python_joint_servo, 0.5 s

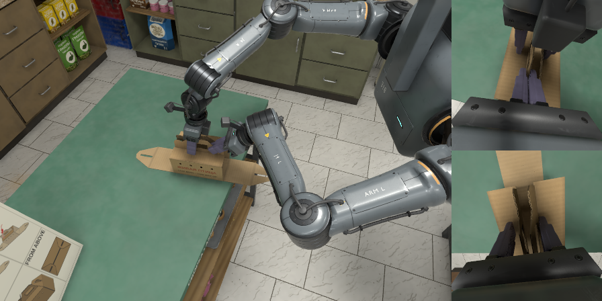R joints 97 3 -115 57 -70 12 -23, 633 -64 111, 14 -3 -99, -20 -98 0, 45. L joints 69 17 -85 100 -55 -63 -46, 566 -43 118, 75 -17 -64, -20 -98 3, 6. Torso joints 426. Base. Camera 504 636 919, 2 -64 -77, -100 -1 -2
right.servo_j([1.700, 0.054, -2.008, 0.992, -1.218, 0.214, -0.398])
right.gripper.move(0.045)
left.servo_j([1.204, 0.303, -1.481, 1.741, -0.957, -1.101, -0.797])
left.gripper.move(0.006)
torso.move(0.426)
base.move(0.000, 0.000, 0.000)

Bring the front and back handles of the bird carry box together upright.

right.servo_j([1.699, 0.056, -2.007, 0.995, -1.215, 0.213, -0.396])
left.servo_j([1.205, 0.305, -1.485, 1.742, -0.950, -1.099, -0.800])
left.gripper.move(0.016)
